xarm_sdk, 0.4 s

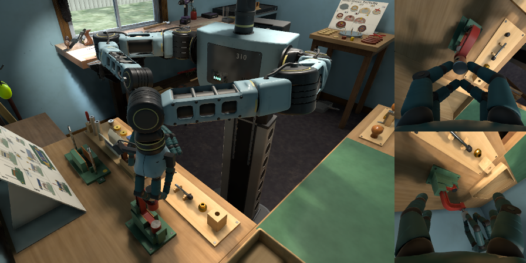R 478 -36 193, 37 52 -77, -44 83 35, 112, tips 19 -66 131, 19 66 131, -19 66 131, -19 -66 131. L 573 60 198, 0 0 -100, -96 -29 0, 20, tips 18 18 131, 19 -18 131, -19 -7 127, -19 6 127. Base. Camera 858 373 657, -67 -47 -57, -57 82 0
right.set_servo_cartesian([478.5, -36.0, 193.5, 155.4, 32.3, -165.7])
right.set_gripper_position(850)
right.move_thumb(18.6, -66.0, 131.1)
right.move_index(18.6, 66.0, 131.1)
right.move_middle(-18.6, 66.0, 131.1)
right.move_ring(-18.6, -65.9, 131.1)
left.set_servo_cartesian([573.4, 60.0, 198.0, 179.8, 0.3, -73.4])
left.set_gripper_position(154)
left.move_thumb(18.3, 17.9, 130.7)
left.move_index(18.6, -18.5, 130.9)
left.move_middle(-18.6, -6.6, 127.0)
left.move_ring(-18.6, 6.0, 127.1)
base.move(0.0, 0.0, 0.0)

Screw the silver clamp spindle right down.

right.move_thumb(18.6, -65.8, 131.2)
right.move_index(18.6, 65.7, 131.2)
right.move_middle(-18.6, 65.7, 131.2)
right.move_ring(-18.6, -65.7, 131.2)
left.set_servo_cartesian([586.4, 59.5, 197.6, 179.6, 0.2, -117.3])
left.set_gripper_position(36)
left.move_thumb(18.9, 5.8, 126.5)
left.move_index(20.6, -1.5, 123.9)
left.move_middle(-18.6, -1.7, 124.5)
left.move_ring(-18.6, 1.3, 125.0)
base.move(-0.1, 0.0, 0.0)
